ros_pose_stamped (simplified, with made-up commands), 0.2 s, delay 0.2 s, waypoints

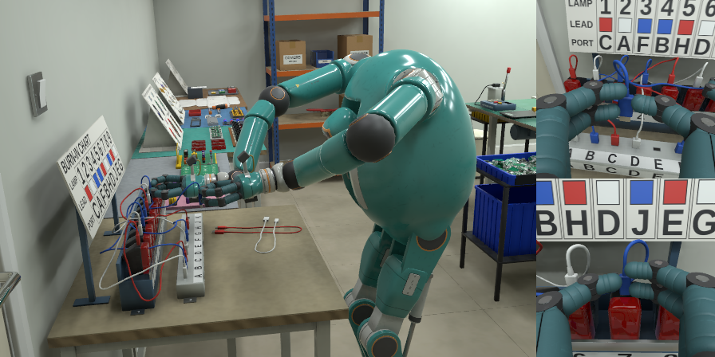R 689 87 153, 100 1 0, 1 -100 5, 4, tips 0 -12 130, 12 7 131, -12 10 132. L 556 279 188, 99 10 -11, 10 -99 -3, 7, tips 0 14 130, 12 -7 132, -12 -13 131. Base. Camera 535 1513 587, -11 -95 -29, -99 13 -4
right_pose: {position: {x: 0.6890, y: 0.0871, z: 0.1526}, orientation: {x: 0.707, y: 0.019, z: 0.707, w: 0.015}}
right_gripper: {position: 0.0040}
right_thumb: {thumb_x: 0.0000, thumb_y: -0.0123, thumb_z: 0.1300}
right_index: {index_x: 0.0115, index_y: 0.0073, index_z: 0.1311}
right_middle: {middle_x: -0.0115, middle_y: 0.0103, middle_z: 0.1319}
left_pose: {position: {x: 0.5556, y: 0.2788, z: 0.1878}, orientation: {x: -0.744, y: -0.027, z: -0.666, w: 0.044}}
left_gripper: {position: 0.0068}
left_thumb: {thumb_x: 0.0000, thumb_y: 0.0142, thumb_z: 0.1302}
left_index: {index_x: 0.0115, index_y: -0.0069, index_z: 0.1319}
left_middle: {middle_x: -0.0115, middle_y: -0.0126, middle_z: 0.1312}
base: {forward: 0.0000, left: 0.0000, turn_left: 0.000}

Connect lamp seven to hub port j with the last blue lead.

right_pose: {position: {x: 0.6890, y: 0.0874, z: 0.1446}, orientation: {x: 0.706, y: 0.019, z: 0.708, w: 0.014}}
right_gripper: {position: 0.0000}
right_thumb: {thumb_x: 0.0000, thumb_y: 0.0015, thumb_z: 0.1210}
right_index: {index_x: 0.0115, index_y: -0.0036, index_z: 0.1239}
right_middle: {middle_x: -0.0115, middle_y: -0.0034, middle_z: 0.1239}
left_pose: {position: {x: 0.5566, y: 0.2789, z: 0.1889}, orientation: {x: -0.746, y: -0.033, z: -0.664, w: 0.041}}
left_gripper: {position: 0.0000}
left_thumb: {thumb_x: 0.0000, thumb_y: 0.0032, thumb_z: 0.1232}
left_index: {index_x: 0.0115, index_y: 0.0031, index_z: 0.1258}
left_middle: {middle_x: -0.0115, middle_y: -0.0026, middle_z: 0.1261}
base: {forward: 0.0004, left: 0.0000, turn_left: 0.000}
